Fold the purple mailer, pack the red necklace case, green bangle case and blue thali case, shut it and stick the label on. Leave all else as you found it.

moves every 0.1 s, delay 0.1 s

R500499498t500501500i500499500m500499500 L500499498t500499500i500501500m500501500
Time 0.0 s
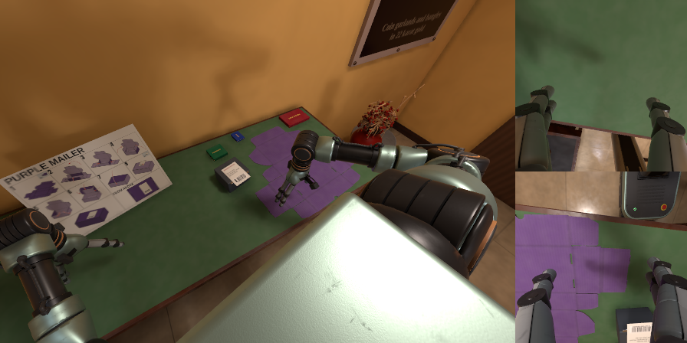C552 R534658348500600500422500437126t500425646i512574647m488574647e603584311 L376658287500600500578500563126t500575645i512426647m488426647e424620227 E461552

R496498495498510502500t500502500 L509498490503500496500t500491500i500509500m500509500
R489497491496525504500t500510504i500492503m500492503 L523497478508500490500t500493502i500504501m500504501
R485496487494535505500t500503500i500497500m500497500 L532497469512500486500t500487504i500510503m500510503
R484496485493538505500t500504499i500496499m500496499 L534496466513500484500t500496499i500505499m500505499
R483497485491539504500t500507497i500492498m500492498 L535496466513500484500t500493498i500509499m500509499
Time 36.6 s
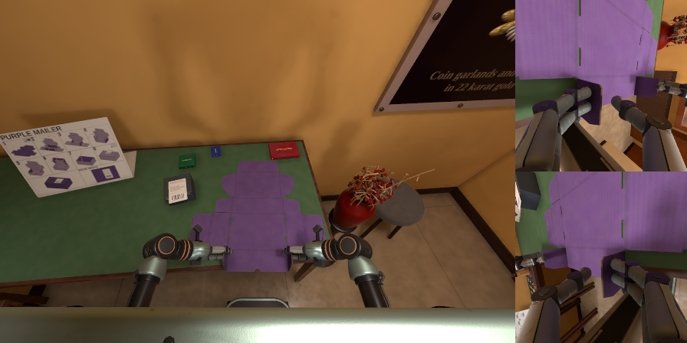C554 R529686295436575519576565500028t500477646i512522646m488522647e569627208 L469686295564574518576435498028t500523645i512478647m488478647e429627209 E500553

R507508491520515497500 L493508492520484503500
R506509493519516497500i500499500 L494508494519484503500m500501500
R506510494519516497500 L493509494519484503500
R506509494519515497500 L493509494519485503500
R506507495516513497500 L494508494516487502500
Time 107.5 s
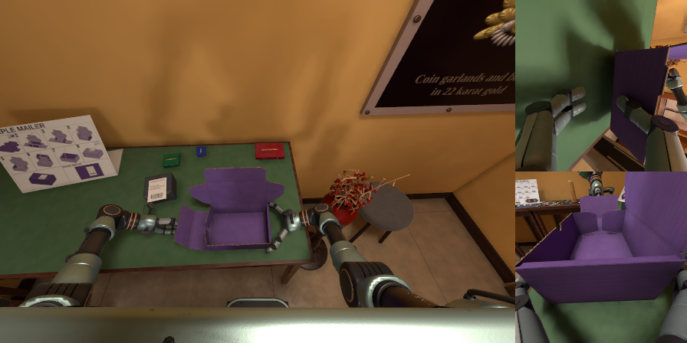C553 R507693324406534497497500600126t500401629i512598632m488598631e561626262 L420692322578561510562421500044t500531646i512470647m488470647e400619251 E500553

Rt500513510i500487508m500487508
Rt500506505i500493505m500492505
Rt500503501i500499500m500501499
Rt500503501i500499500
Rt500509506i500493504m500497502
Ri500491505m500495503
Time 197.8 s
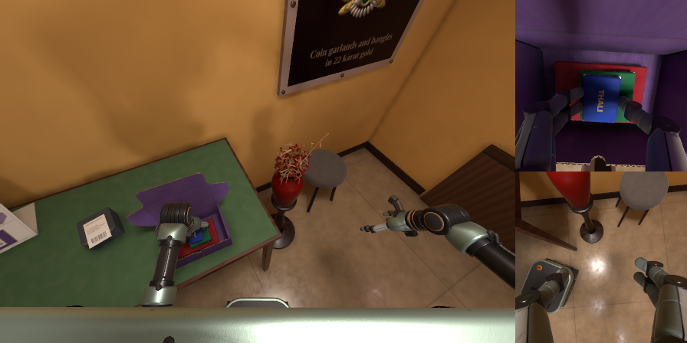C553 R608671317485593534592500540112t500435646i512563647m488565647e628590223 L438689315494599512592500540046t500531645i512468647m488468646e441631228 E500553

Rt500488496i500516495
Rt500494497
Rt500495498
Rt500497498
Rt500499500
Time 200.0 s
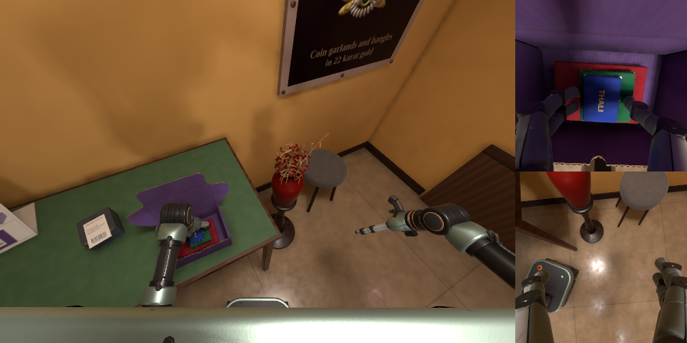C553 R607671317485593534592500540126t500417641i512581642m488582643e628590223 L438689315494599512592500540064t500541645i512460647m488460646e441631228 E500553

R484487506499492503500t500504503i500497503m500493504 L499494499
R468475513499485506500t500508505i500492505m500489504 L499487499i500501500
R460469516500481508500t500512504i500488504m500492503 L499475498500503498500
R460470515500481508500t500511502i500485502m500490501 L499465496499507496500
R461470515501482508500i500489501m500488501 L500467491497515493500t500495500i500503500m500503501
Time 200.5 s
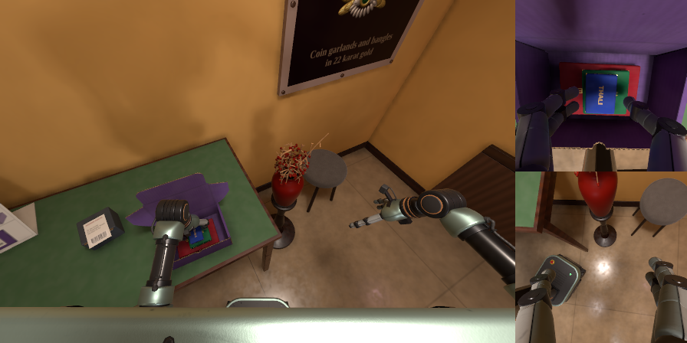C553 R595661322470591529581508559126t500427645i512572646m488573646e625594227 L438681314496599513593499537063t500541645i512461647m488460646e440631228 E500553

R460470515502482509500t500502500i500493500m500488500 L501474486497522490500t500497500i500503500
R461471515502483509500t500501500i500489500m500488500 L501480485498525487500t500495500i500504500m500504500
R462471515503483509500t500508500i500488500m500489500 L502481485499526486500t500489499i500509499m500509499
R462472515504483510500t500510500i500488500m500489500 L504478487501527486500t500498500i500502500m500502500
R462472515505484510500t500511500i500488500m500493500 L507474491503527486500t500492499i500507499m500507499
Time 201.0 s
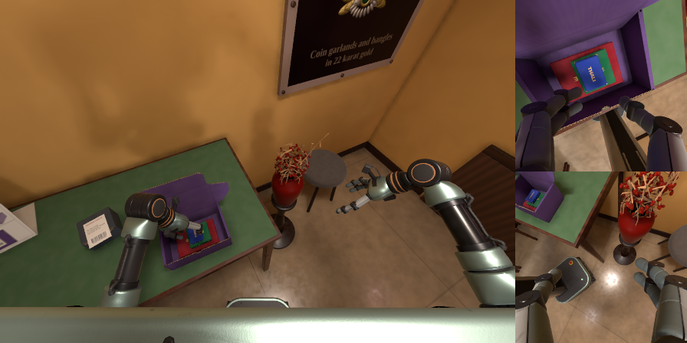C553 R574645331448583519555516582102t500435646i512555647m488554647e615608240 L440668307520598506598480497048t500532645i512467646m488467646e423629227 E500553

R461471515505484511500t500509500i500488500m500489500 L510466495506528487500t500501500i500501500m500501500
R461471515506484511500t500508500i500488500m500488500 L513459500508527488500t500499500i500502500m500502500
R462472515507485511500t500509500i500488500m500488500 L514455504509524489500t500501501
R462471515508486512500t500509500i500492500m500488500 L516453508511523490500t500499501i500502501m500502501
R463472515508487512500t500510500i500488500m500488500 L516454510512521490500t500496500i500503500m500503500
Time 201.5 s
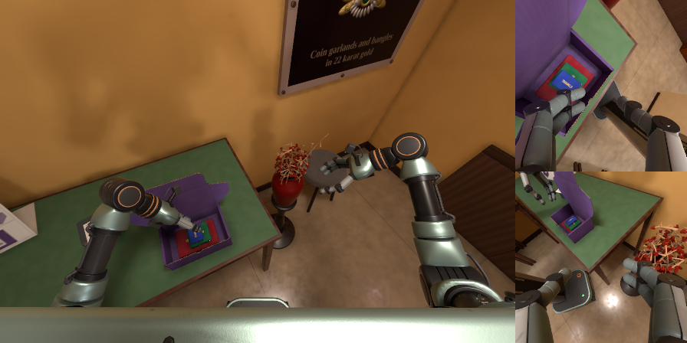C553 R553630339428569509525514596071t500450646i512538647m488539647e599616258 L447647307542591504578465448045t500531645i512470646m488469646e405623232 E500553

R463472515509487512500t500510500i500492500m500488500 L517454513513521490500t500497500
R461471514510487512500t500510500i500488500m500488500 L517457520514521489500t500496499i500503499m500503499
R464473513509489512500t500511500i500495500m500494500 L517462528515522487500t500491498i500507499m500507499
R478483508506494508500t500512500i500495500m500495500 L515470535516522485500t500498500i500501500m500501500
R493494502502498503500t500512500i500496500m500497500 L514478540516521485500t500493498i500505499m500505499
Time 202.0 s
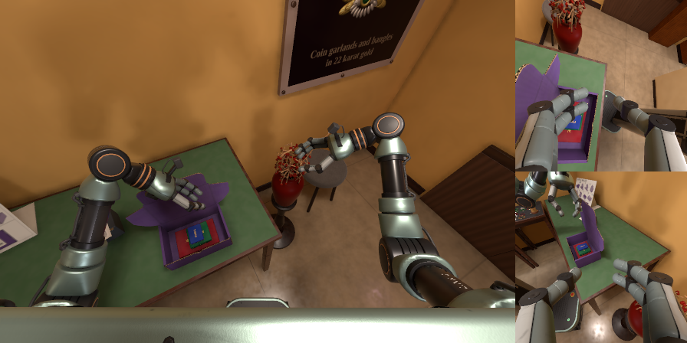C554 R533615347414551501501500600040t500467646i512525647m488523647e582616273 L458624320564576504539472412031t500523644i512476646m488475646e405621252 E500553

Rt500503500i500498500m500498500 L514483543516519484500t500501501i500501501m500502501
Rt500504499i500494499m500495499 L514485546517518483500t500498500i500502500m500502500
Rt500504500i500498500m500499500 L513488546518516483500t500492498i500507499m500506499
Rt500505499i500497499m500497499 L512489544518514484500t500499500i500501500m500501500
Rt500511497i500494498m500494498 L507493527512508491500t500493499i500506499m500506499
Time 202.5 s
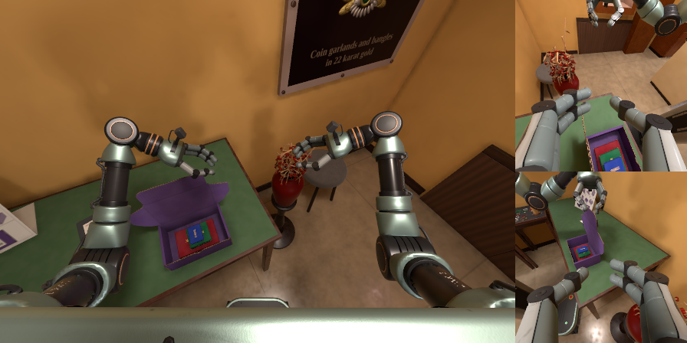C554 R532615347413550500500500600027t500475645i512520646m488520646e581616273 L465616345585552499502496400021t500518643i512480646m488480645e415617272 E500553

Rt500502500i500499500m500500499 L502497508505503497500t500504502i500499501m500499501
Rt500500501i500502501m500503501
L499499497m500498501
hold
hold
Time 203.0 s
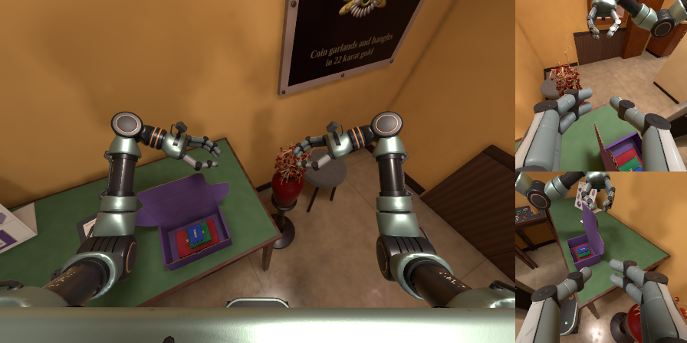C553 R532615347413550500501500600025t500478646i512520647m488520647e581616273 L466615347587550499499500400025t500522645i512480646m488479646e416616274 E500553

R501500501 L500500500
L500500500
R501500499
hold
hold
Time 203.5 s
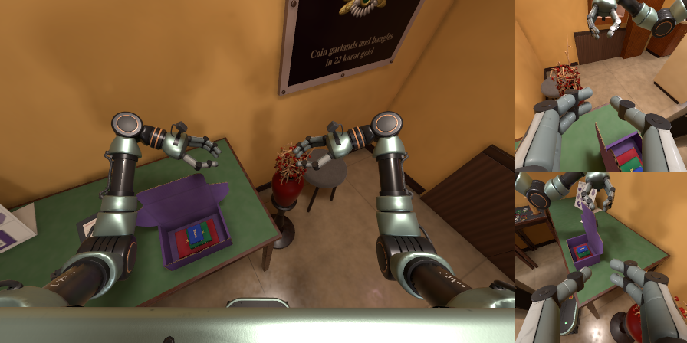C554 R533615347413550500500500600026t500478646i512521647m488521647e581616273 L466616348587550499499500400025t500522645i512480646m488479646e416616274 E500553

hold
B500501504
B500504515
B499508531
B499512546
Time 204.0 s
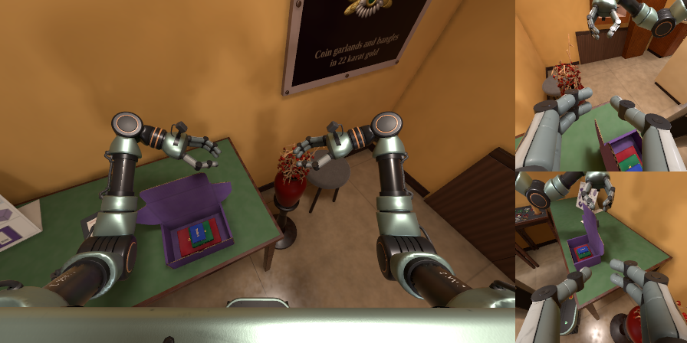C554 R532616347413550500501500600026t500478646i512521647m488521647e581616272 L465615348586550499499500400025t500522645i512480646m488479646e416616275 E500553

B499515557
B498518567
B498519571
B498519570
B498517564
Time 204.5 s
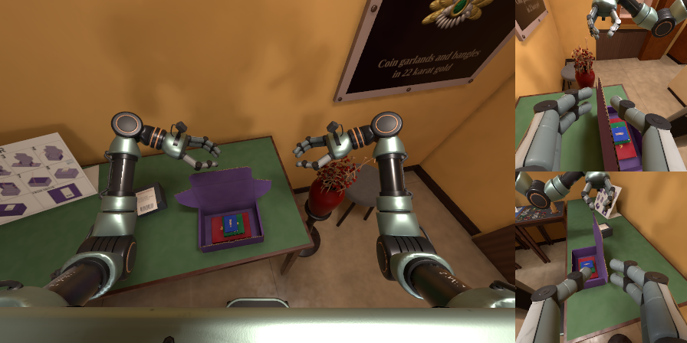C554 R533615347413550500500500600026t500478646i512521647m488521647e582616273 L466616347587550499499500400025t500522645i512480646m488479646e417616273 E500553

B499514553
B499510542
B499507527
B500503511
hold
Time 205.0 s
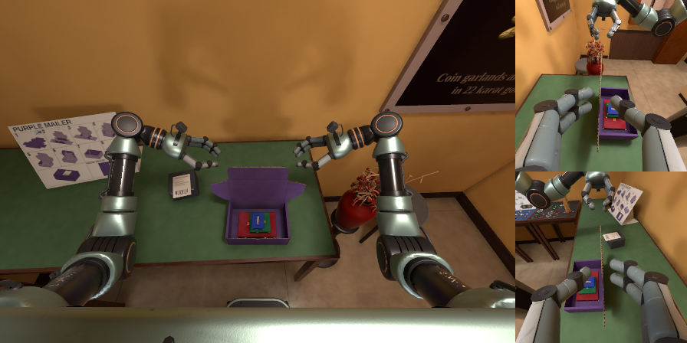C553 R533615347414550500500500600026t500478646i512521647m488521647e582616273 L466616348587550499499500400025t500522645i512480646m488479646e417616274 E500553

hold
hold
hold
hold
R500522497 L500522498
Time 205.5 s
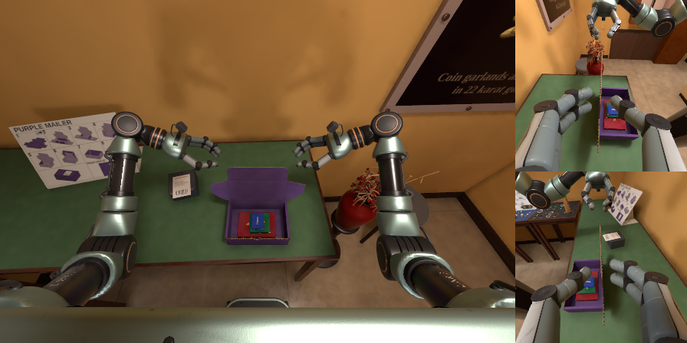C554 R533615347413550500500500600026t500478646i512521647m488521647e581616273 L466616348587550499499500400025t500522645i512480646m488479646e416616274 E500553

R501542497 L502542497
R501533497 L503532497
hold
L500500499
hold
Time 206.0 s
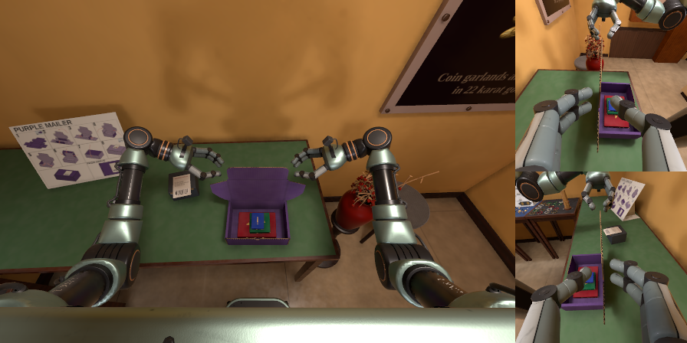C554 R533628347413550500500500600026t500478646i512521647m488521647e580619269 L466628347587550499499500400025t500522645i512480646m488479646e418619270 E500553

hold
hold
L500498498
hold
hold
hold
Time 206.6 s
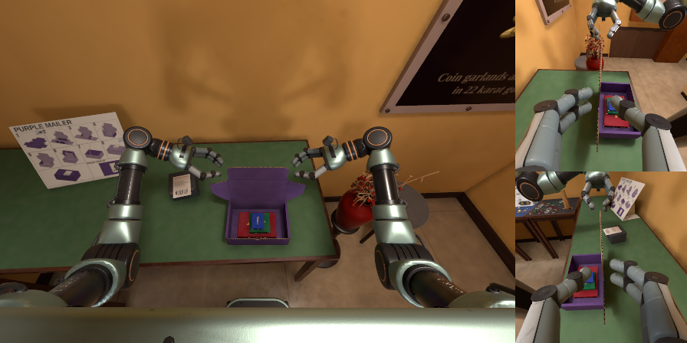C554 R533627347413550500501500600026t500478646i512521647m488521647e580619269 L466627347587550499499500400025t500522645i512480646m488479646e418619270 E500553

R489505498 L510505499
R479511498 L521511499
R475513499 L525513498
R477512499 L523512498
R485508498 L514508498
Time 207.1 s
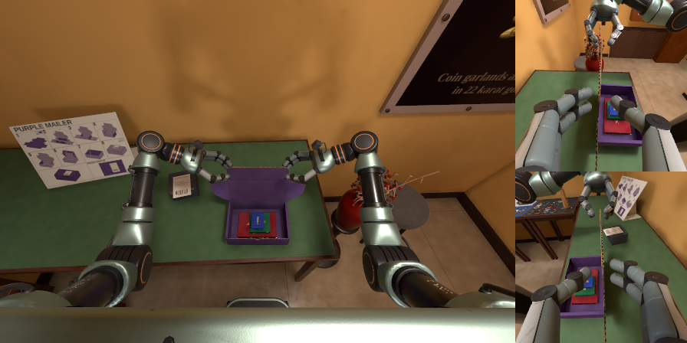C554 R525632347413550500500500600026t500478646i512521647m488521647e574621269 L475632347587550499499500400025t500522645i512480646m488479646e425621270 E500553

L505502499
L501499499
Rt500504500i500496500m500496500 Lt500496500i500504500m500504500
Rt500505500i500495500m500495500 Lt500495500i500505500m500505500
Rt500505500i500495500m500495500
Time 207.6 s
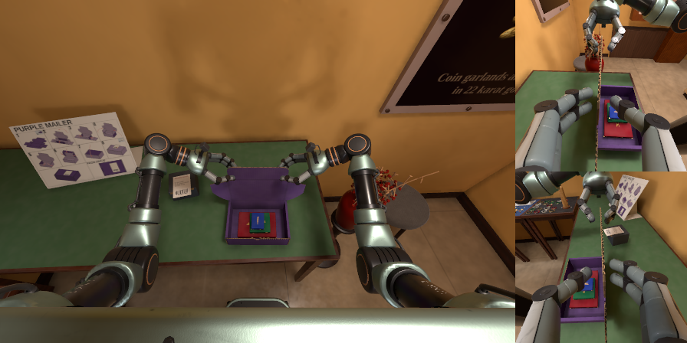C554 R522634347413550500500500600022t500480646i512519647m488519647e570622268 L477634347587550499499500400022t500520645i512481646m488481647e428622269 E500553

Rt500505500i500495500m500495500 Lt500495500i500505500m500505500
Rt500505500i500495500m500495500 Lt500495500i500505500m500505500
Rt500505500i500495500m500495500 Lt500495500i500505500m500505500
Rt500505500i500495500m500494500 Lt500495500i500505500m500505500
Rt500505500i500495500m500494500 Lt500495500i500505500m500505500
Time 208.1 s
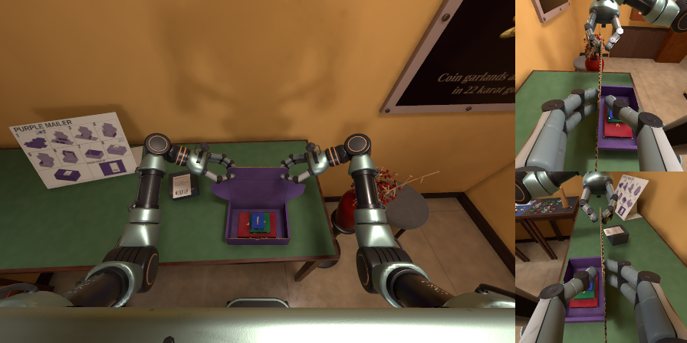C554 R522634347413550500501500600006t500488646i512511647m488511647e571622268 L477634347587550499499500400006t500512645i512489647m488488647e428622269 E500553

Rt500505500i500495500m500494500 Lt500495500i500505500m500505500
Rt500505500i500495500m500494500 Lt500495500i500505500m500505500
Rt500505498i500496498m500495498 Lt500499500i500501500m500501500
Rt500514492i500489494m500488493 Lt500490495i500507496m500507496
Rt500523485i500483490m500481489 Lt500481489i500515492m500514492
Rt500524485i500482490m500480489 Lt500475484i500520489m500520489
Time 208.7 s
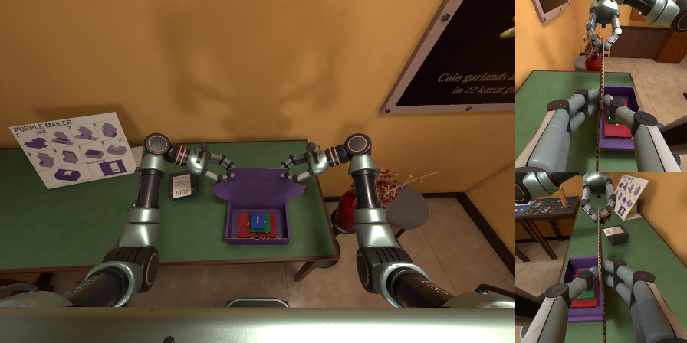C554 R522634347413550500501500600000t500492645i512507646m488507647e570622268 L477634347587550499499500400000t500508646i512493646m488492646e428622269 E500553

Ri500481491 Lt500476485i500519490m500519490
hold
hold
R501499494511500500500 L499499494511500500500
R500499490521500500500 L499500490521500500500
R500500486525500499500 L499500486525500500500
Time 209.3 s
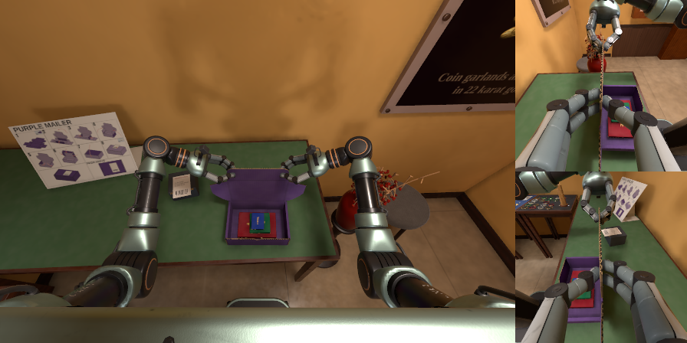C554 R522634345413549508501485599000t500493645i512507646m488506646e571624262 L477634345587549507499515401000t500507645i512493646m488493646e427624263 E500553

R501502487525500500500 L499502487525500500500
R501503489525500500500 L499503489525500500500
R501505491525500500500i500479489 L499504490525500500500i500521489m500517492
R501506491525500500500 L499506491525500500500
R501508491525500499500 L499508491525500500500
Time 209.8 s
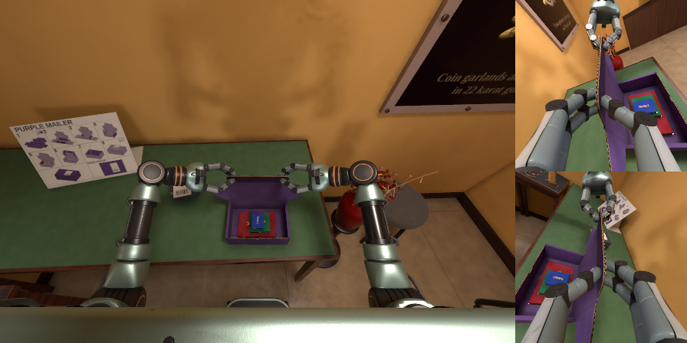C553 R522635341413540530501442582000t500493645i512509647m488505646e574629246 L477635341587540528500557418000t500507644i512491647m488494646e424629247 E500553

R501509492525500499500 L499509492525500500500
R501510493525500499500 L499510493525500501500
R501511494525500499500 L499511494525500501500
R501512494525500500500 L499512495525500500500
R501513495525500500500 L499512495526500500500
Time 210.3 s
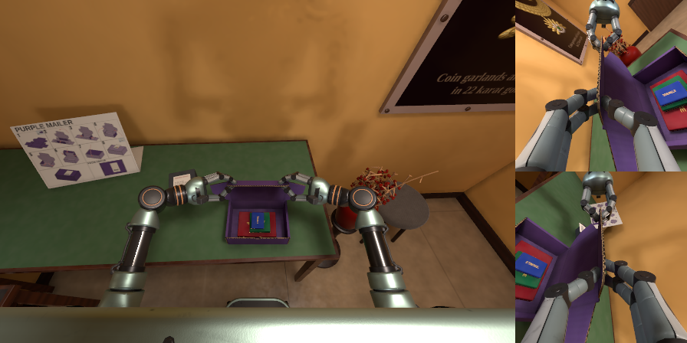C553 R522639337414523545501412547000t500493644i512508647m488506646e575630232 L477639338587523543500588453000t500507644i512491646m488494646e423630233 E500553

R501512496525500499500 L499512496525500501500
R501513497525500499500 L499512497525500500500
R501513498525500500500 L499512498525500500500
R501513499525501500500 L499512499525499500500
R501513500525501500500 L499512500525499500500
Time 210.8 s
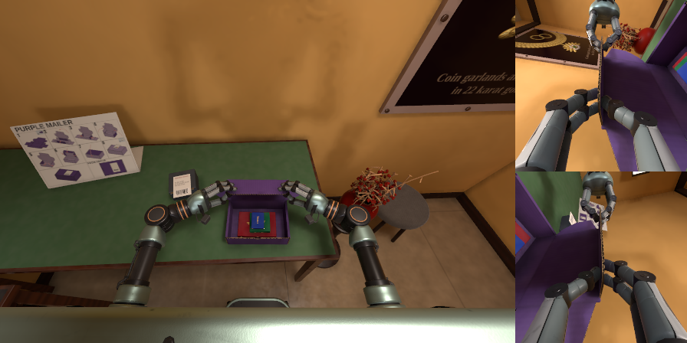C553 R522644336413503550500400507000t500493644i512508647m488506646e572630228 L477644336587504549500600493000t500507644i512492646m488494646e425630229 E500553

R501512501525500499500 L499512501525500500500
R501512502525500499500 L499511502525500500500
R501511503525500500500 L499511503525500500500
R501511504524500500500 L499510504525500500500
R501511505524500500500i500478488m500482491 L499510505525500500500
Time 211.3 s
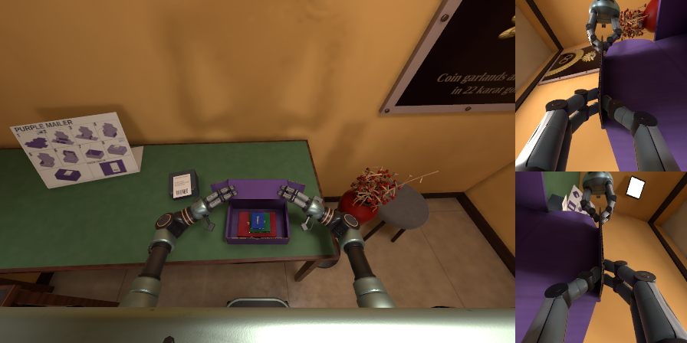C553 R522649337414481546500408462000t500493644i512508647m488506646e569631235 L477649337587481545501592538000t500507644i512492646m488494646e429631236 E500553

R501509505523500500500 L499509505523500500500
R501505503515500500500 L499505503515500500500
hold
R501500498
Lt500478487i500522489m500518491
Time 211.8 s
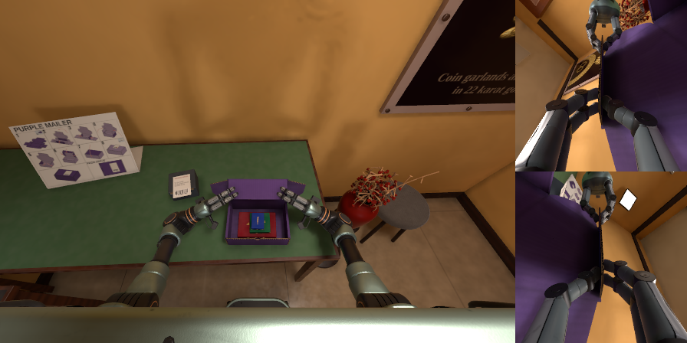C553 R522652338414469540500421438000t500493644i512508646m488506646e567630246 L477652338587469539501579562000t500507644i512492646m488494646e431630247 E500553

hold
hold
L499499501
hold
hold
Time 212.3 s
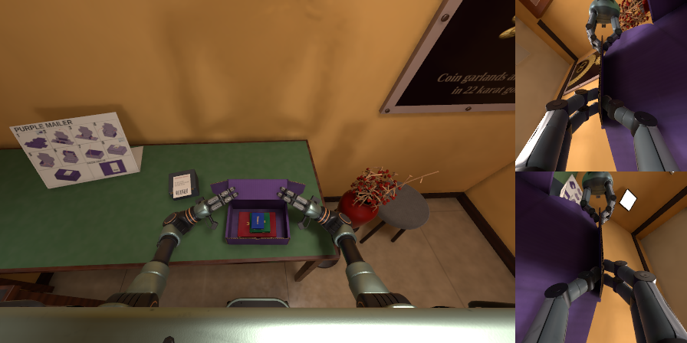C553 R522652338414469540500421438000t500493644i512508646m488506646e567630246 L477652338587469539501579562000t500507644i512492646m488494646e431630247 E500553

R501496497492500500500t500514493i500486494m500489495 L499495497491500500500t500486493i500514494m500511495
R501493495482500500500t500502499i500498499m500498499 L499492495482500500500t500498499i500502499m500502499
R500491493476500500500t500499500i500501500m500501500 L499490493476500500500t500501500i500499500m500499500
R500489493474501500500t500498500i500502500m500502500 L500488493474500500500t500502500i500497500m500498500
R500488495473501500500t500497500i500503500m500503500 L500488495473500500500t500503500i500497500m500497500
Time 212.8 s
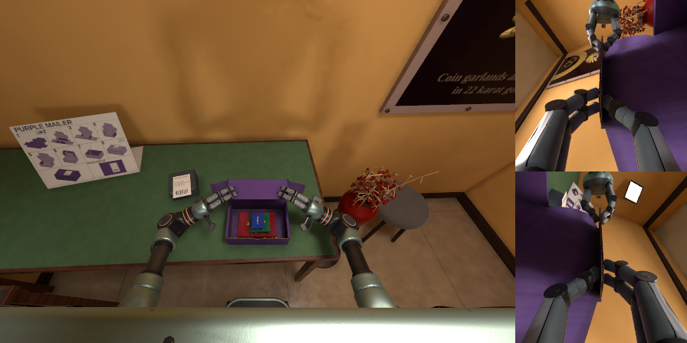C553 R522649337413481546500408461001t500491645i512510647m488508647e568631238 L477649337587481545500592538001t500509645i512490647m488492647e429631238 E500553

R500488498473500500500t500494500i500505500m500507500 L500488498474500500500t500506500i500494500m500493500
R500489499475500500500t500487500i500513499m500514499 L500489500475500500500t500513500i500488500m500486500
R500490499477500501500i500514499m500512500 L500490499477500499500m500488500
R500489500477500501500i500512499m500508500 L500489499477500499500i500493500m500492500
R502490498479500500500i500503500m500503500 L497490498479500500500i500498500
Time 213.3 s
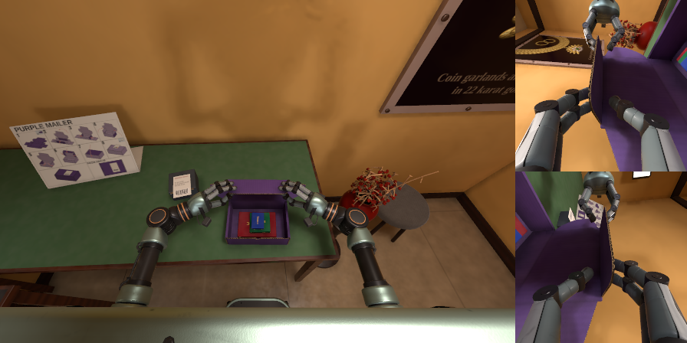C553 R522644336414506550500401512027t500478645i512525646m488521647e572630228 L477644336587506549500599488026t500522645i512478647m488479647e425630229 E500553

R515491491487500500500i500498500 L485492491487500500500
R527493485493500500500 L473494485493500500500
R528494486490501499500 L473494486490499501500
R523494492483503498500 L478494492483497502500
R518494498476505497500 L482494498476495504500
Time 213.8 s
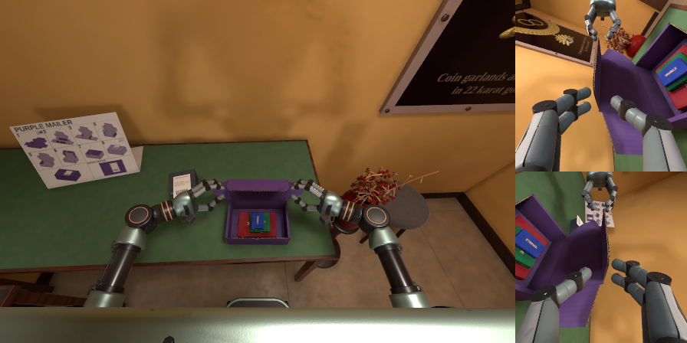C553 R533641332415520549498407536028t500477645i512523646m488522646e588625224 L466641332586520547498593464028t500523645i512478647m488478647e410625225 E500553

R516494502470506496500 L484494502470494505500
R512494504469507495500 L487494505469493504500
R511495505469509495500 L488495505469491505500
R511495505470512495500 L489495505470489506500
R511495506471514493500 L489495506471486507500
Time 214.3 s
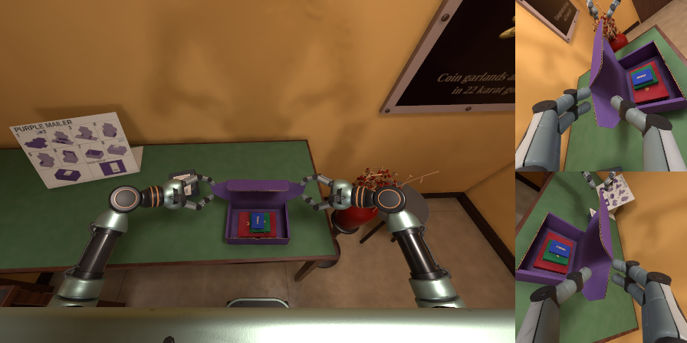C553 R540639333424550541500436577028t500477645i512523646m488522646e595622230 L459639333577550540499564423028t500523645i512478647m488478647e402622231 E500553

R511497508472515492500 L490497508472485507500
R511501512473514493500 L489501512473485507500
R510511523479511495500 L489511524479488506500
R508521532487508496500 L492521532487493504500
R499525525 L502525524494497502500
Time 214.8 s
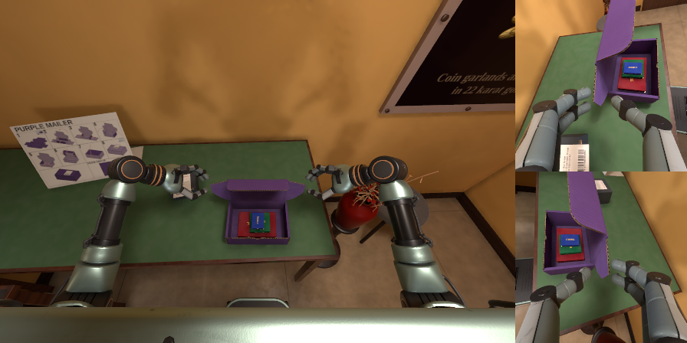C553 R547644343440575528517477596028t500477645i512523646m488522646e586624251 L453644344561575528515523404028t500523645i512478647m488478647e412624252 E500553

R489523511499501499500 L511523511
R484521500 L516521500
R484519497t500503500i500497500m500496500 L517518497t500497500i500505500m500504500
R490511498t500504500i500496500m500495500 L510511498t500496500m500505500
Lt500496500i500505500m500505500
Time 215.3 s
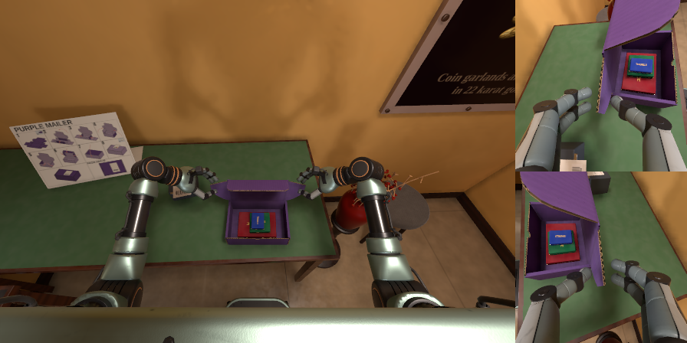C553 R540655346441576528517478596023t500480645i512521646m488520646e575627252 L459655347560575527516522404023t500521645i512481647m488480647e423627254 E500553

Rt500504500i500496500m500495500 Lt500496500i500505500m500505500
Rt500504500i500496500m500495500 L500499500t500496500i500505500m500505500
Rm500495500 Lt500496500i500505500m500505500
Rt500504500i500496500m500495500 Lt500496501i500506500m500505500
R500499498t500504500i500496500m500495500 Lt500496501i500506500m500505500
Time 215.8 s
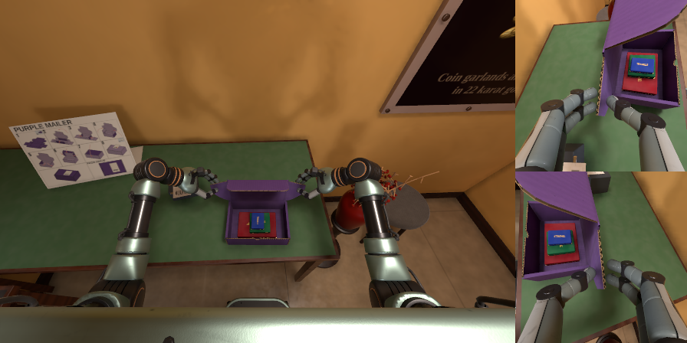C554 R540655346441576528517478596013t500484645i512516646m488514647e575627252 L459655347560576527516522404011t500515645i512487647m488487647e423627253 E500553

Ri500496500m500495500 Lt500495500i500506500m500505500
Rt500504500i500496500m500495500 Lt500494500i500506500m500505500
Rt500504501i500496501m500495500 Lt500494500m500505500
Ri500496501m500495500 Lt500499499i500502499m500501499
Rt500499500i500495500m500499500 Lt500490494i500509495m500507496
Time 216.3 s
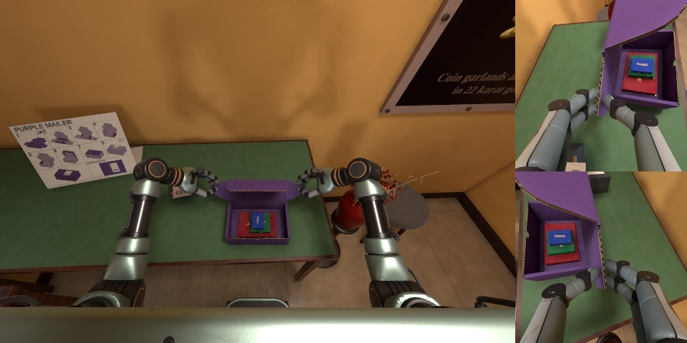C553 R540655346441576528517478596002t500490646i512511647m488508647e575627252 L459655347560575527516522404000t500510646i512492648m488492647e423627253 E500553

Ri500494499 Lt500481489i500517491m500515492
Rt500511495i500493497m500491496 Lt500475485i500521489m500519490
Rt500521490i500488494m500484493 Lm500518491
Rt500527485i500483490m500479489
Ri500482490
